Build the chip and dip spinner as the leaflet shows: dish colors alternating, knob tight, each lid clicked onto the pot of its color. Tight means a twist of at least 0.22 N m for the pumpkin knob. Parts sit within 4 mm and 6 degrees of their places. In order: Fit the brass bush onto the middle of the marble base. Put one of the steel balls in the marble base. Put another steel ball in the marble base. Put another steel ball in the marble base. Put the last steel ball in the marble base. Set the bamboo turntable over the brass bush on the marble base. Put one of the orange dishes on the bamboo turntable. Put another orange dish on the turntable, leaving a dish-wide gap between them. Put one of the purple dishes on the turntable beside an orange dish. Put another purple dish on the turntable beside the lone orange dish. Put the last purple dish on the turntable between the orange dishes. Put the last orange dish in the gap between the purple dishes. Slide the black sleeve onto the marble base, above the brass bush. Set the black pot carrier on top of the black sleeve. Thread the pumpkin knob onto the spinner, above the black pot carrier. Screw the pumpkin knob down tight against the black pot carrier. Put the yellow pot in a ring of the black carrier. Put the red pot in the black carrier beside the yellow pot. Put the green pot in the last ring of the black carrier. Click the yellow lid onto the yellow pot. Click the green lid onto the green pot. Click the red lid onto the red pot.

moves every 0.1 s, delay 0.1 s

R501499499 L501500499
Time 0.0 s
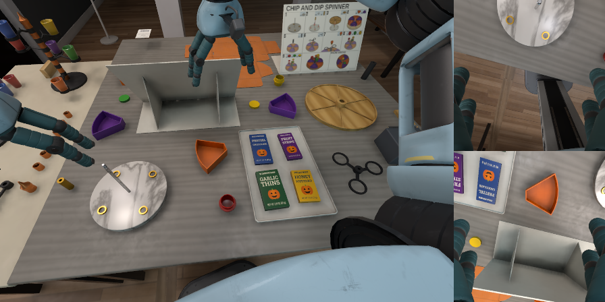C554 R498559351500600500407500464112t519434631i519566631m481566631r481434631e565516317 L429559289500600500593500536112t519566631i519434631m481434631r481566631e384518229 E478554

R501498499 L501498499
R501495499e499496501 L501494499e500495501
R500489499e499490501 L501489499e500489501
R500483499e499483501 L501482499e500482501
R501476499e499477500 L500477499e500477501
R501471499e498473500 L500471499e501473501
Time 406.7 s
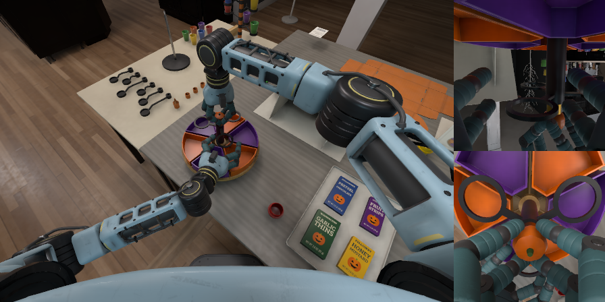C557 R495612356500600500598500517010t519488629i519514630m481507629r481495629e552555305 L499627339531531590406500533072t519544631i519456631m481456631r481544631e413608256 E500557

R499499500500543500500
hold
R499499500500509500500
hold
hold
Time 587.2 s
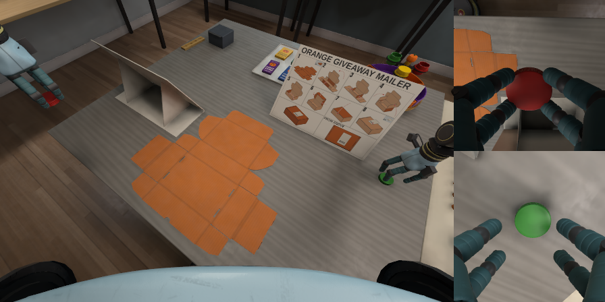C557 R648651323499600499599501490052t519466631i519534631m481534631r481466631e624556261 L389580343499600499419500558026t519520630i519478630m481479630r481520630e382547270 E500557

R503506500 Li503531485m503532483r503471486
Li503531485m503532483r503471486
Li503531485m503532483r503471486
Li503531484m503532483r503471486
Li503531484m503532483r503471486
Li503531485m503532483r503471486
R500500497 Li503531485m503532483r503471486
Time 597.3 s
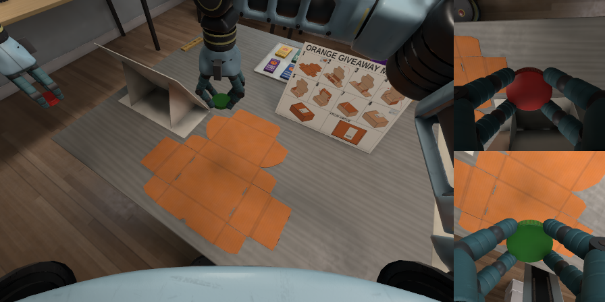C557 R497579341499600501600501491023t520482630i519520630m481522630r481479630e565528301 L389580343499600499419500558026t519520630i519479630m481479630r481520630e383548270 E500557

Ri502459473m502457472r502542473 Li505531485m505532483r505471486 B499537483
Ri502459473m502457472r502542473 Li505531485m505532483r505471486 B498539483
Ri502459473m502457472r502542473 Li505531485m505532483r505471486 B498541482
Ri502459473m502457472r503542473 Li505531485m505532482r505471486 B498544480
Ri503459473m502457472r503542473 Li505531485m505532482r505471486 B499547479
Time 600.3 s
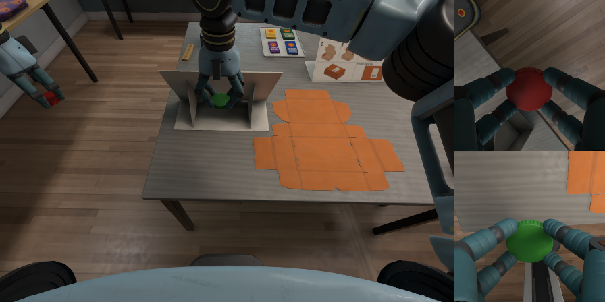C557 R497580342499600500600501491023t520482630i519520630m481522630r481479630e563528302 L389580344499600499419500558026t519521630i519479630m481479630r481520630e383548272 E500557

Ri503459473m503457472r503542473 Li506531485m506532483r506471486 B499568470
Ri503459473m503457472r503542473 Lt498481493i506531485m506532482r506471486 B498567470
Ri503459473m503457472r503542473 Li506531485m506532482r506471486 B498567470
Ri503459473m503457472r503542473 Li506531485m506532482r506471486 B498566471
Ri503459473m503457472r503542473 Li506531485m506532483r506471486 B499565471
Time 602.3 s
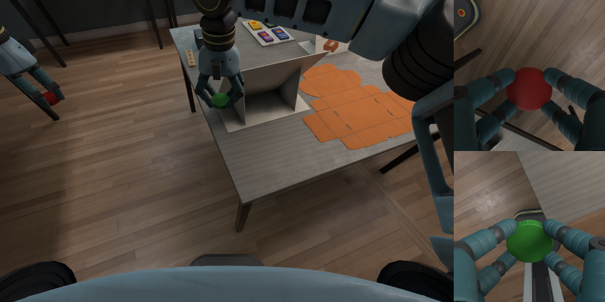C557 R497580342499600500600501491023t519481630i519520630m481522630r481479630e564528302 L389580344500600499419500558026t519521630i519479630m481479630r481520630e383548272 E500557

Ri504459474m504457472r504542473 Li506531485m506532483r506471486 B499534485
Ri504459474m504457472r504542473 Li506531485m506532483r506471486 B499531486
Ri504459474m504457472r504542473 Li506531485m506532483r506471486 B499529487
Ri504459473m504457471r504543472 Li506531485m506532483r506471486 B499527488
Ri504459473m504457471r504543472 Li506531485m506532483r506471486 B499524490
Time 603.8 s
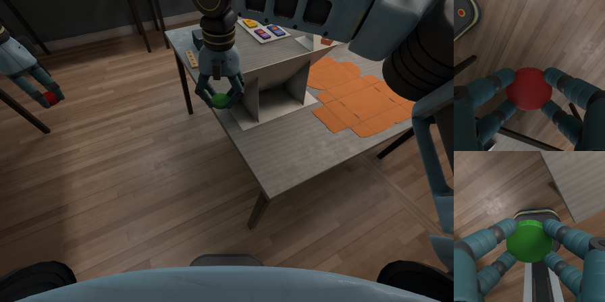C557 R497580342500600500600501491023t519481630i519520630m481522630r481479630e564528302 L389580344500600499419500558026t519521630i519479630m481479630r481520630e383548272 E500557

Ri504460474m504457471r504543473 Li506531485m506532483r506471486
Ri504460474m504457471r504543473 Li506531485m506532483r506471486
Ri504460474m504457471r504543473 Li506531485m506532483r506471486
Ri504460474m504457471r504543472 Li506531485m506532483r506471486
Ri504460474m504457471r504543472 Li506531485m506532483r507471486
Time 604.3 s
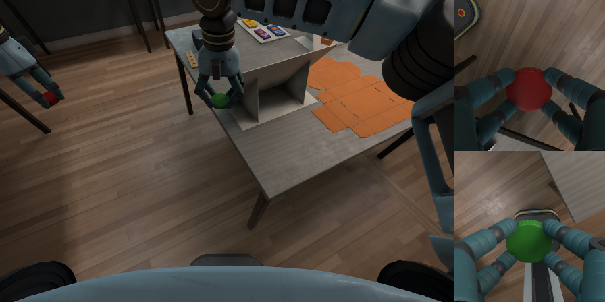C557 R497580342499600500600501491023t519481630i519520630m481521630r481479631e563528302 L389580344499600499419500558026t519521630i519479630m481479630r481520630e383548272 E500557

Ri504460474m504457471r504543472 Li506531485m506532483r507471486
Ri504460474m504457471r504543472 Li506531485m506532483r507471486
Ri504460474m504457471r504543472 Li506531485m506532483r507471486
Ri504460474m504457471r504543472 Li507531485m506532483r507471486
Ri504460474m504457471r504543472 Li507531485m506532483r507471486
Ri504460474m504457471r504543472 Li507531485m506532483r507471486
Ri504460474m504457471r504543472 Li507531485m506532483r507471486 B501502499
Ri504460474m504457471r504543472 Li507531485m506532483r507471486 B504505496
Ri504460474m504457471r504543472 Li507531485m506532483r507471486 B507510493
Ri504460474m504457471r504543472 Li507531485m506532483r507471486 B510514491
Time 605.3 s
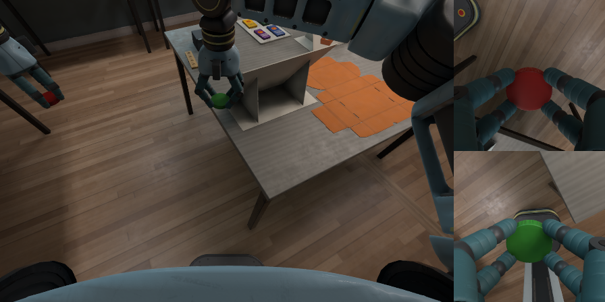C557 R497579342499600501600501491023t519481630i519520630m481521630r481479631e563528303 L389579344499600499419500558026t519521630i519479630m481479630r481520630e382548272 E500557

Ri504460474m504457471r504543472 Li507531485m506532483r507471486 B513519488
Ri504460474m504457471r504543472 Li507531485m506532483r507471486 B516523485
Ri504460474m504457471r504543472 Li507531485m506532483r507471486 B518527482
Ri504460474m504457471r504543472 Li507531485m506532483r507471486 B521531479
Ri504460474m504457471r504543472 Li507531485m506532483r507471486 B524535476
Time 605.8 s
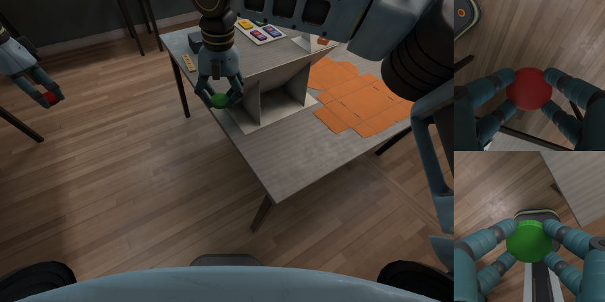C557 R497580342499600500600501491023t519481630i519520630m481521630r481479631e563528302 L389580344499600499419500558026t519521630i519479630m481479630r481520630e382548272 E500557

Ri504460474m504457471r504543472 Li507531485m506532483r507471486 B528538474
Ri504460474m504457471r504543472 Li507531485m506532483r507471486 B530542472
Ri504460474m504457471r504543472 Li507531485m506532483r507471486 B532545470
Ri504460474m504457471r504543472 Li507531485m506532483r507471486 B534548467
Ri504460474m504457471r504543472 Li507531485m506532483r507471486 B537550465
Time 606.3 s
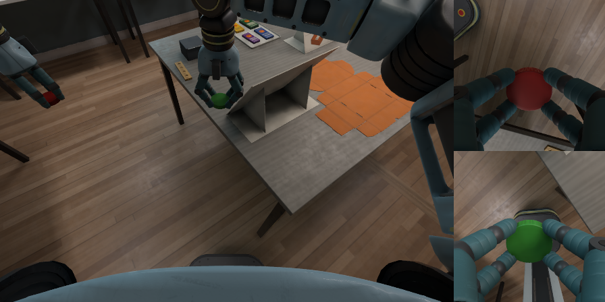C557 R497580342499600500600501491023t519481630i519520630m481521630r481479631e563528302 L389580344499600499419500558026t519521630i519479630m481479630r481520630e382548272 E500557

Ri504460474m504457471r504543472 Li507531485m506532483r507471486 B538553464
Ri504460474m504457471r504543472 Li507531485m506532483r507471486 B540556463
Ri505460474m504457471r504543472 Li507531485m506532483r507471486 B542558461
Ri505460474m504457471r504543472 Li507531485m506532483r507471486 B543560459
Ri505460474m504457471r504543472 Li507531485m506532483r507471486 B544561458
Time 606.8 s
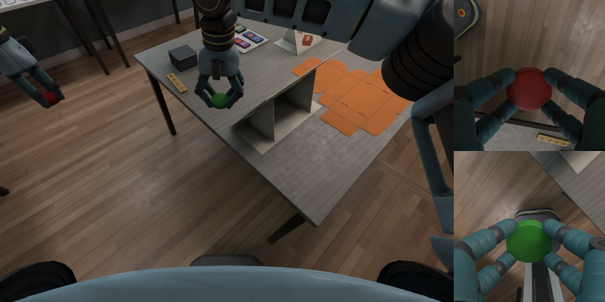C557 R497580342499600501600501491023t519481630i519520630m481521630r481479631e563528303 L389580344499600499419500558026t519521630i519479630m481479630r481520630e382548272 E500557

Ri505460474m504457471r505543472 Li507531485m506532483r507471486 B545562457
Ri505460474m504457471r505543472 Li507531485m506532483r507471486 B546563457
Ri505460475m504457471r505543472 Li507531485m506532483r507471486 B547563457
Ri505460475m504457471r505543472 Li507531485m506532483r507471486 B547564457
Ri505460475m504457471r505543472 Li507531485m506532483r507471486 B547564456
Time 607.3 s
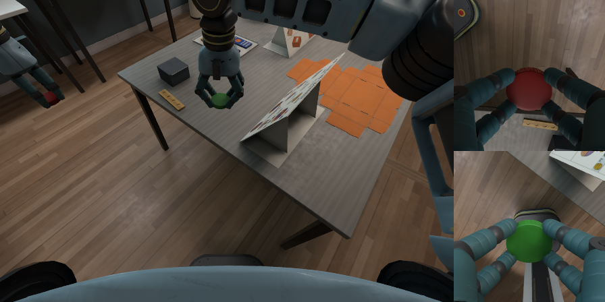C557 R497580342499600501600501491023t519481630i519520630m481521630r481479631e564528303 L389580344499600499419500558026t519521630i519479630m481479630r481520630e383548272 E500557

Ri505460475m504457471r505543472 Li507531485m506532483r507471486 B546564456
Ri505460475m504457471r505543472 Li507531485m506532483r507471486 B546563457
Ri505460475m504457471r505543472 Li507531485m506532483r507471486 B546563457
Ri505460475m504457471r505543472 Li507531485m506532483r507471486 B545562458
Ri505460475m504457471r505543472 Li507531485m506532483r507471486 B544560459
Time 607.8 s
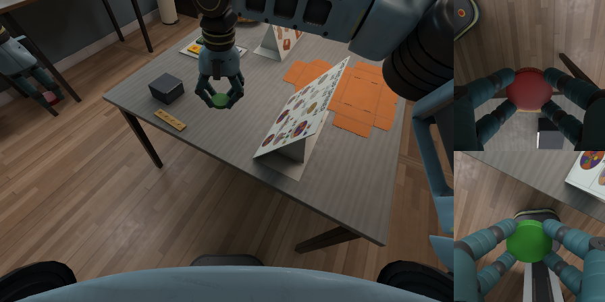C557 R497580342499600501600501491023t519481630i519520630m481521630r481479631e564528302 L389580344499600499419500558026t519521630i519479630m481479630r481520630e383548272 E500557

Ri505460475m505457471r505543472 Li507531485m506532483r507471486 B542558460
Ri505460475m505457471r505543472 Li507531485m506532483r507471486 B541556461
Ri505460475m505457471r505543472 Li507531485m506532483r507471486 B539554463
Ri505460475m505457471r505543472 Li507531485m506532483r507471486 B538552465
Ri505460475m505457471r505543472 Li507531485m506532483r507471486 B535550467
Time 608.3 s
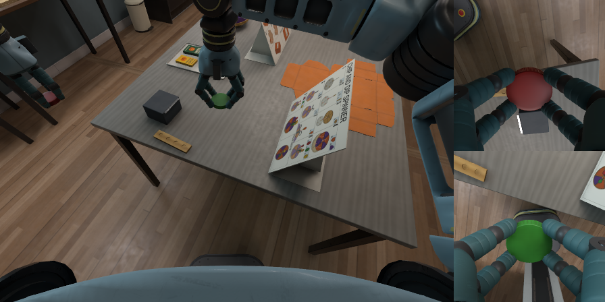C557 R497580342499600500600501491023t519481630i519520630m481521630r481479631e564528302 L389580344499600499419500558026t519521630i519479630m481479630r481520630e383548272 E500557

Ri505460475m505457471r505543472 Li507531485m506532483r507471486 B533546469
Ri505460475m505457471r505543472 Li507531485m507532483r507471486 B531543471
Ri505460475m505457471r505543472 Li507531485m507532483r507471486 B528540473
Ri505460475m505457471r505543472 Li507531485m507532483r507471486 B525537475
Ri505460475m505457471r505543472 Li507531485m507532483r507471486 B523532478
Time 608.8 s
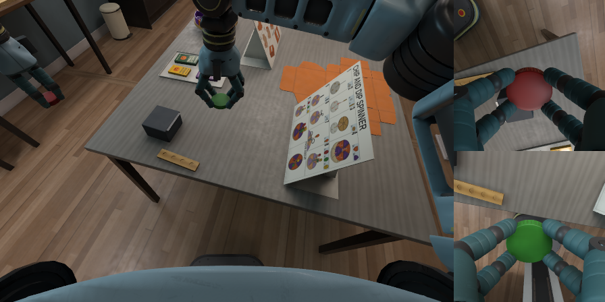C557 R497580342499600500600501491023t519481630i519520630m481521630r481479631e564528302 L389580344499600499419500558026t519521630i519479630m481479630r481520630e383548271 E500557

Ri505460475m505457471r505543472 Li507531485m507532483r507471486 B520528481
Ri505460475m505457471r505543472 Li507531485m507532483r507471486 B517525483
Ri505460475m505457471r505543472 Li507531485m507532483r507471486 B514521486
Ri505460475m505457471r505543472 Li507531485m507532483r507471486 B512516489
Ri505460475m505457471r505543472 Li507531485m507532483r507471486 B508512492
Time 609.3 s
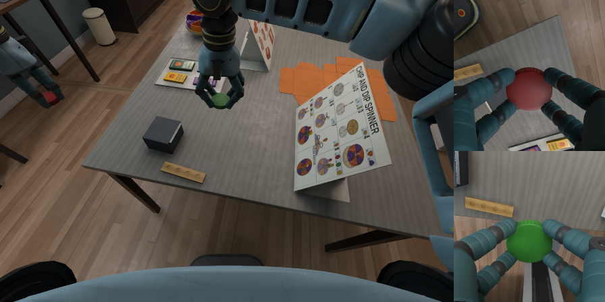C557 R497580341499600500600501491023t519481630i519520630m481521630r481479631e564528302 L389580344499600499419500558026t519521630i519479630m481479630r481520630e383548271 E500557

Ri505460475m505457471r505543472 Li507531485m507532483r507471486 B505508495
Ri505460475m505457471r505543472 Li507531485m507532483r507471486
Ri505460475m505457471r505543472 Li507531485m507532483r507471486
Ri505460475m505457471r505543472 Li507531485m507532483r507471486
Ri505460475m505457471r505543472 Li507531485m507532483r507471486
